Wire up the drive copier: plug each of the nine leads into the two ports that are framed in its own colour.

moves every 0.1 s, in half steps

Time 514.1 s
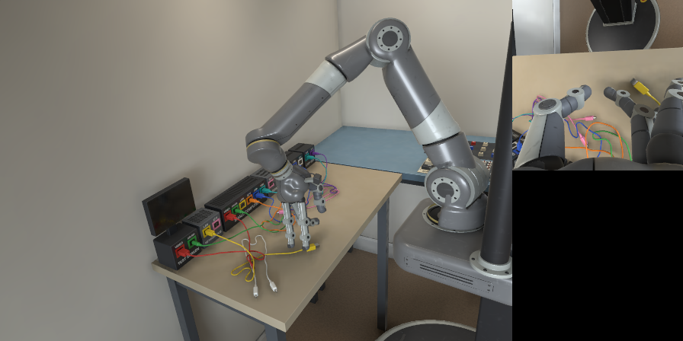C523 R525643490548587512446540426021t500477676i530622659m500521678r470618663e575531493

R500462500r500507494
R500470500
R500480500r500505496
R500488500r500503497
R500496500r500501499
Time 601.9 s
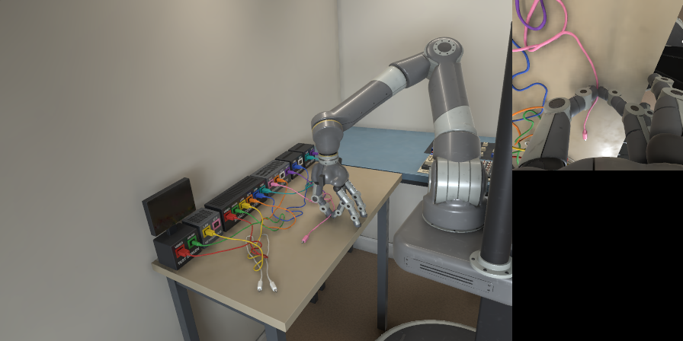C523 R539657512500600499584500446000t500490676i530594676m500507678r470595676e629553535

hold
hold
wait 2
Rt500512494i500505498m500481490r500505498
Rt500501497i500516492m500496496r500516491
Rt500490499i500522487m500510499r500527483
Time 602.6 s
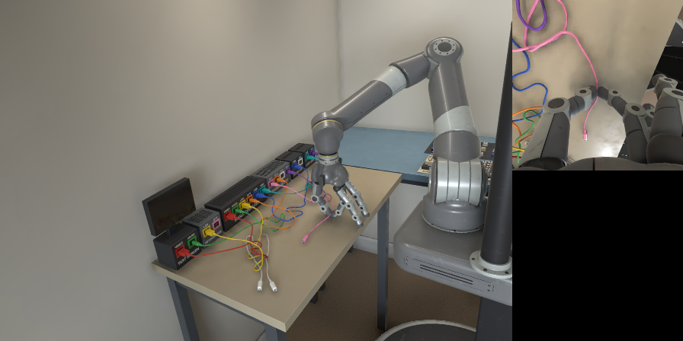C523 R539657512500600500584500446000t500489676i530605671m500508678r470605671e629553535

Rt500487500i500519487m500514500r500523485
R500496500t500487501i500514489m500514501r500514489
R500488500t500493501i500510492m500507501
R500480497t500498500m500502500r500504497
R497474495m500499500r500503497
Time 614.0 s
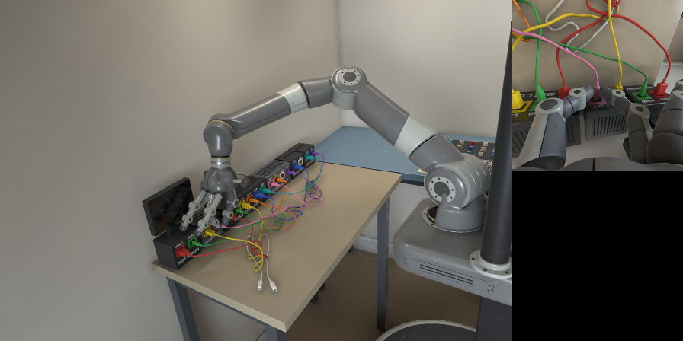C523 R452647499486597482442478421009t500481675i530626655m500513677r470626655e558563525

R515506484508490493500t500499500
R517508483511488493500e492496488
R515506484508490493500t500499499e493496489
R510504490504494495500e496496492
Rt500501500i500499501m500503501r500499501
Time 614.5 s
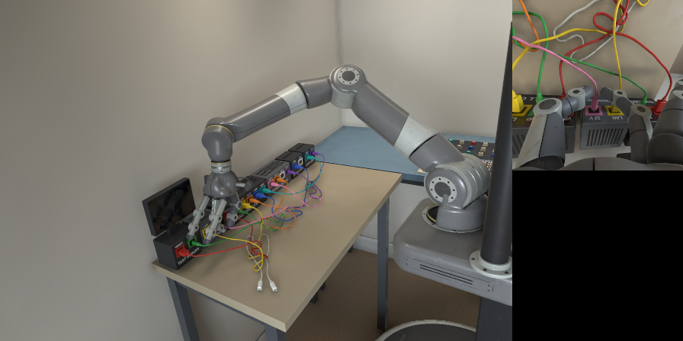C523 R456649495493599488448486415012t500479674i530626655m500515677r470626655e557561522

Rt500500501m500504501
Ri500499501m500504501
Rt500501501i500499501m500498501r500499501
Rt500503501
Rt500504500m500496500
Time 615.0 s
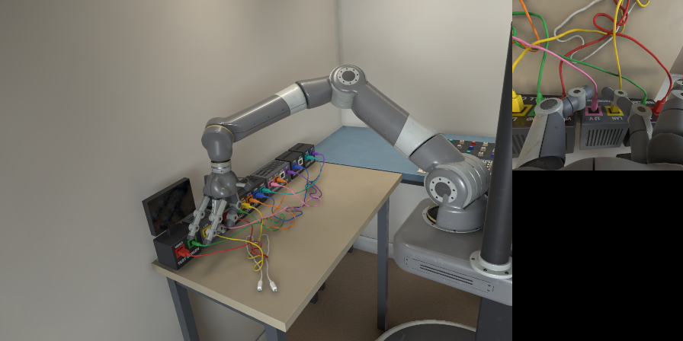C523 R456649495493599488449486415013t500480676i530625657m500516678r470625656e556561522

Rt500505500m500495500
Rt500505500m500495500
Rt500505500m500495500
Rt500505500m500495500
Rt500505500m500495500
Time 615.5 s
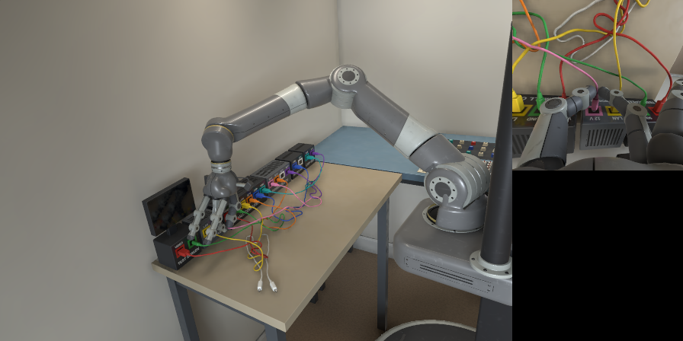C523 R456649495493599488448486415001t500486676i530625657m500510678r470624657e557561522

Rt500506500m500494500
Rt500502499m500496499
Rt500512495i500498502m500483493r500498502
Rt500522490i500495505m500470484r500495504
Rt500529485i500491507m500460475r500493506
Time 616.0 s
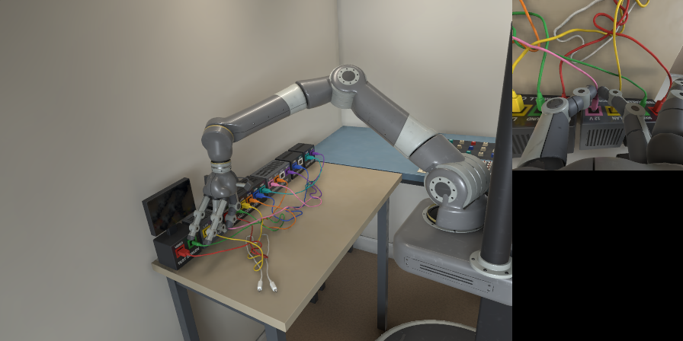C523 R456649495493599488448486415000t500486677i530623659m500509679r470623658e556561522

Rt500528485i500492507r500492506
Ri500492506r500492506
Rt500520490i500492506m500470483r500492506
Rt500515493i500492505m500478489r500492505
Rt500512494i500492505m500482491r500492505
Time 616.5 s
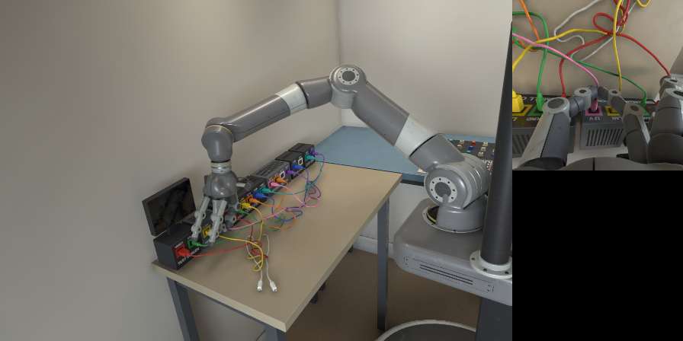C523 R456649495493599488449486415000t500489676i530609669m500507678r470610668e556561522

Ri500493504r500492505
Rt500513494i500493504m500481491r500492505
Rr500492504
Ri500496502r500491504
R500500500i500497501
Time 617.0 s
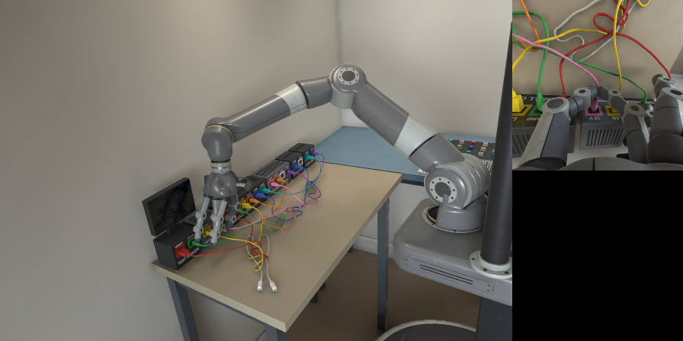C523 R456649495493599488449486415000t500488676i530600674m500508679r470598674e556561522

R497500503i500497501
R495500503i500497501
R492500507i500497501
R491500508t500516493m500477488
R488500508t500518492m500474486
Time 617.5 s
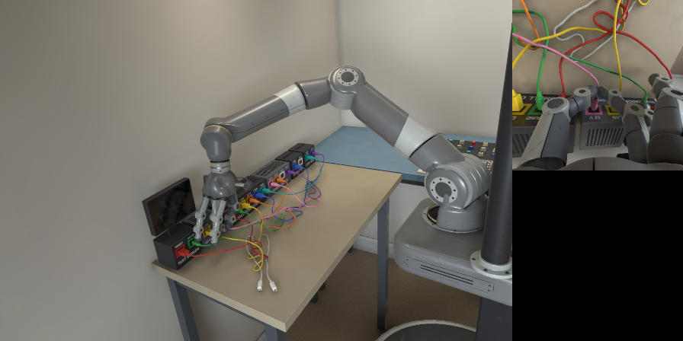C523 R456649496493599488448486416000t500488676i530595676m500508679r470594676e556562522

R488500508t500520490m500470483
R491500505t500523489m500467481
R491498505t500525487m500464478
R492496507t500526486m500463476
R492498509
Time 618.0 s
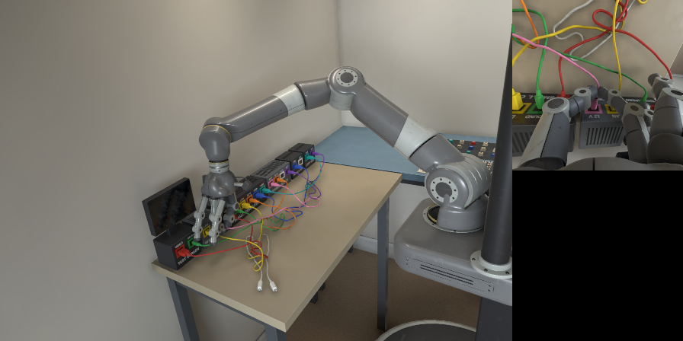C523 R455648496494599487448486416000t500489676i530595676m500507678r470594676e555562522

R494500511m500463477
R492502509
R494504508
R492502507
R491500505
hold
R492498509
hold
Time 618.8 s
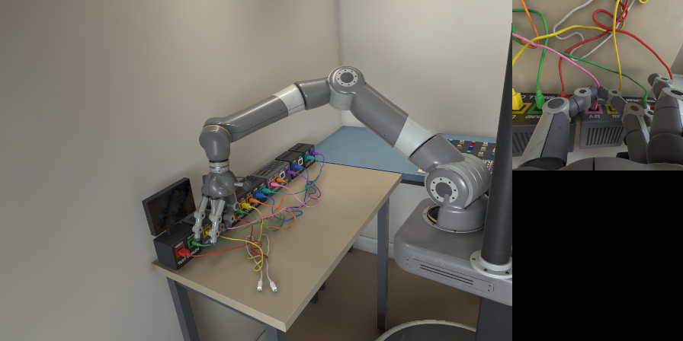C523 R455649496494599487448486416000t500489676i530595676m500507678r470594676e555562522

R492500509
hold
R491500508
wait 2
R496500505t500522488i500503499m500467480r500503499
R502498501t500510494i500514493m500484490r500515493
R500498500t500495499i500517491m500505498r500518490
R500496500t500490500i500520487m500512500r500521487
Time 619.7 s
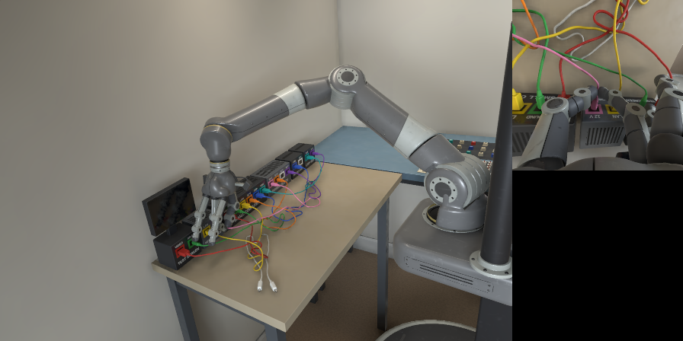C523 R455649496493599488448486416000t500488675i530607670m500509678r470607670e556561522

R501486498t500489500i500515489m500513500r500516489
R504474495500498500500t500491500i500512490m500509501r500511491
R510472488503486500500t500497500m500503500
R516476474503472500500r500503497
R520486459504456498500m500499500e499496494
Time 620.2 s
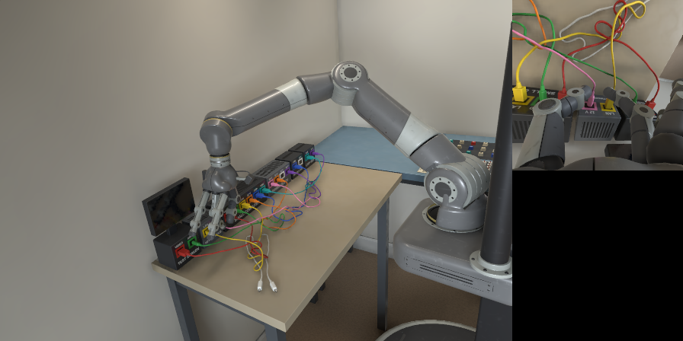C523 R457643493494599488458487410020t500477676i530624657m500520678r470624658e557558520

R525496450504442498500
R530500437504428498500
R535496431507418498500
R537496425507412501500
R539498423506410502500e495490483
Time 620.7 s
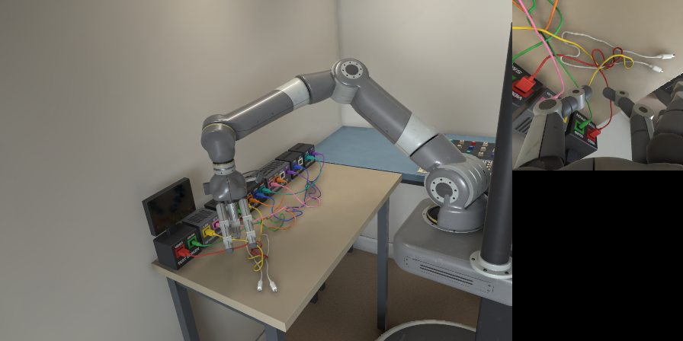C523 R466642475502600493528493404018t500478676i530624657m500520678r470624657e556556516

R540498425506412502500e496492486
R538498428506416502500e497490485
R533498437505424504500e498490486
R527498447502438504500e499494492
R521498461500454503500e499496494
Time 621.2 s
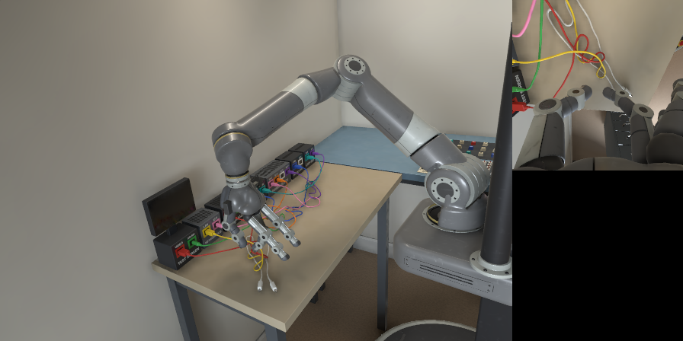C523 R476641457501600499587499451018t500478676i530624657m500519678r470624657e555553512

R514498476502470501500e498498496
R507500488500486500500
hold
R499500502
hold
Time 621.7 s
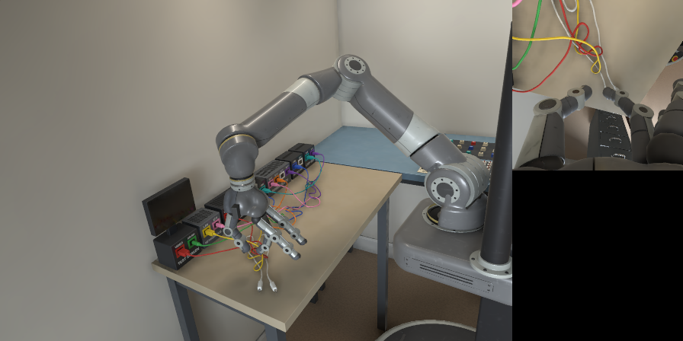C523 R478641453500600500593500463018t500478676i530624657m500519678r470624657e555553512

R500500500500500500500
hold
hold
R505502484500488500500t500499500m500502500
R510506465500474500500
R515510446500460500500m500501500
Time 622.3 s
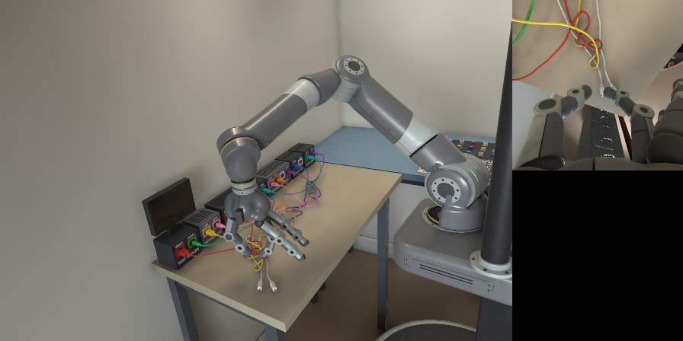C523 R479642448500600500597500477020t500477676i530624657m500521678r470624657e554553511

R518512433500450500500
R519518435500452500500
R514524447500460500500
R509530469500476500500e478520495
R506532487499490502500
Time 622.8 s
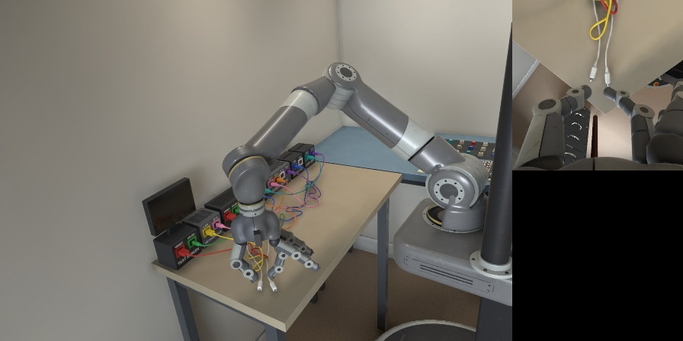C523 R483649434500600500599500512021t500477676i530624657m500521678r470624657e547556506

R501520496499496502500
hold
hold
hold
hold
hold
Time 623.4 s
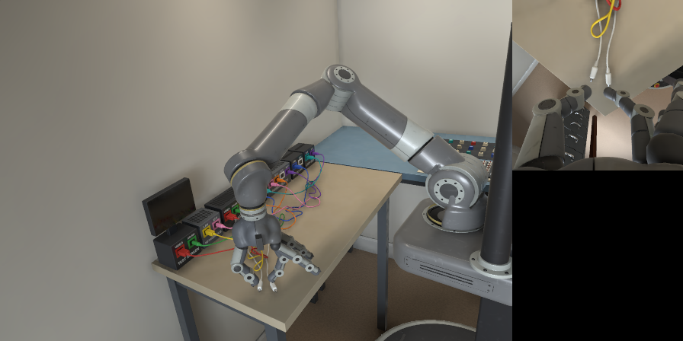C523 R483651434500600500599500513021t500477676i530624657m500521678r470624657e546558506

R509506508500496500500t500502499m500497499
R517512517500490500500t500506498i500496504m500490497r500496504
R522514520500488500500t500502500i500500501m500496499r500500501
R522516520500486500500t500507498i500495504m500490497r500495504
R517520517500488500500t500498501i500501498m500505502r500501498
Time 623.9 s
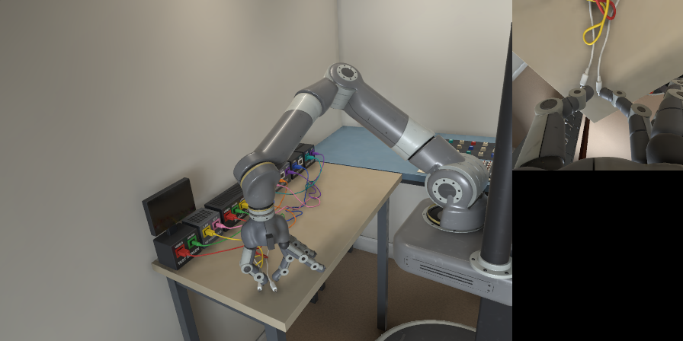C523 R488654438500600500597500523007t500482674i530619662m500512675r470619662e549557510

R514522511498492499500t500497501i500504496r500504496
R506522505i500507494r500507494
R502518501r500506495
R500510500i500505496r500505496
R500504500i500502498r500502498
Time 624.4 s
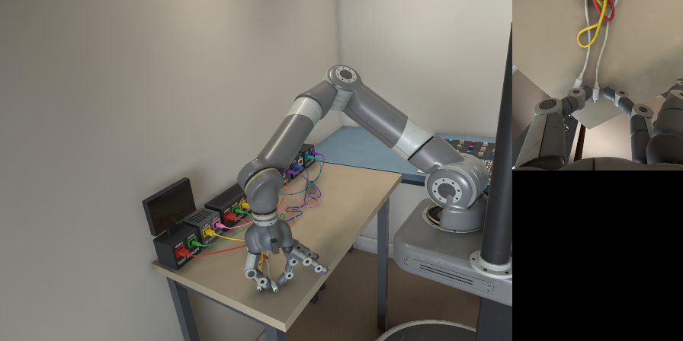C523 R489658439500600499597500525017t500479675i530624657m500519678r470624658e549559512

hold
Rt500498501m500501501
hold
hold
Rt500503501i500502498m500496501r500502498
Rm500495500
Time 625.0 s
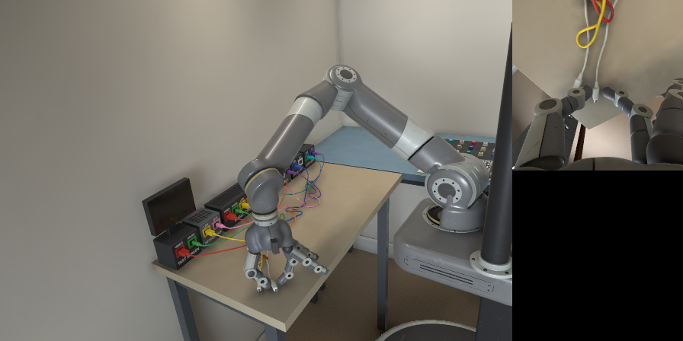C523 R489658439500600499597500525017t500479676i530623659m500519678r470623659e549559512

Rt500504500m500495500
Rt500506500m500494500
R502504501m500495500
Rt500504498i500502498m500493497r500502498
Rt500513493i500499501m500479489r500499501
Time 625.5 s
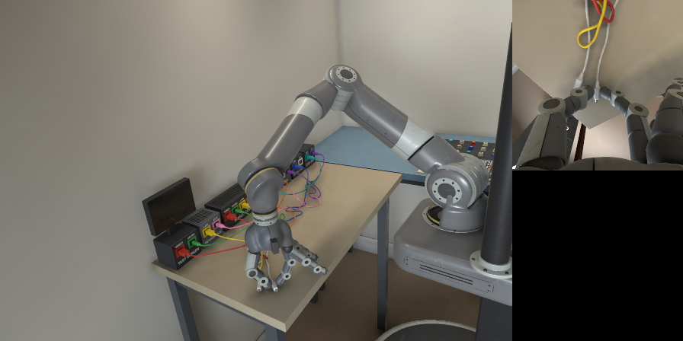C523 R489658439500600499597501525007t500482676i530622660m500513678r470622660e549559512

R502504501501500498500t500522488i500496504m500466480r500496504
Rt500525487i500493506m500464478r500493506
Ri500491506r500491506
Ri500492506r500492506
Ri500492505r500492505
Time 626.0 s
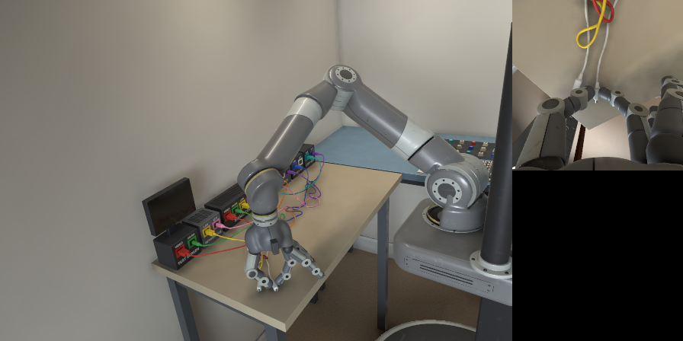C523 R489659439500600500597500526005t500483675i530611668m500511677r470611668e549559512

Ri500492505r500492505
hold
Ri500494504r500494504
Ri500495503r500495503
R502500501500502500500
